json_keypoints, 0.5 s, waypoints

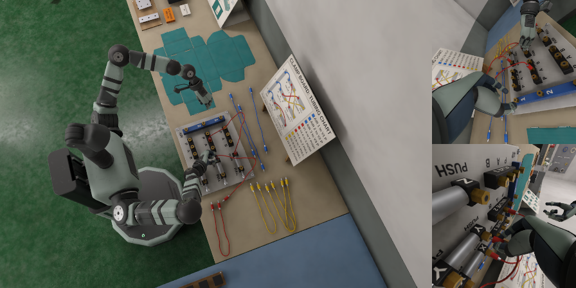R 492 -58 879, 76 -12 -64, 12 99 -4, 1, tips 13 30 105, 13 50 106, 6 38 53, -8 36 47. L 523 182 982, -1 0 -100, -45 89 0, 13, tips 12 -21 104, 13 -58 105, 6 -37 62, -9 -34 56. Base. Camera 386 -530 2408, 8 33 -94, 94 -34 -4
{"right": {"points": [400.8, -43.8, 955.4, 490.8, -68.7, 879.2, 493.4, -47.5, 878.3], "thumb": [13.1, 29.8, 104.5], "index": [13.0, 49.9, 106.1], "middle": [5.8, 37.9, 53.0], "ring": [-8.4, 36.4, 47.2]}, "left": {"points": [524.0, 182.2, 1101.6, 515.7, 196.9, 981.6, 530.8, 167.3, 981.6], "thumb": [12.5, -21.4, 104.3], "index": [12.5, -57.5, 105.2], "middle": [5.5, -37.0, 62.0], "ring": [-8.5, -34.1, 55.6]}, "base": [0.0, 0.0, 0.000]}

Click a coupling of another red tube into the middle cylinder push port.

{"right": {"points": [400.0, -50.7, 951.7, 491.6, -69.2, 875.7, 492.8, -49.3, 875.0], "thumb": [16.3, 48.8, 97.5], "index": [17.0, 29.9, 98.1], "middle": [5.7, 37.9, 53.7], "ring": [-8.4, 36.4, 47.1]}, "left": {"points": [524.6, 182.2, 1101.3, 516.2, 197.1, 981.4, 531.4, 167.2, 981.2], "thumb": [12.4, -21.3, 104.3], "index": [12.3, -57.4, 105.2], "middle": [5.5, -37.0, 62.1], "ring": [-8.5, -34.1, 55.7]}, "base": [-0.1, -0.1, 0.000]}
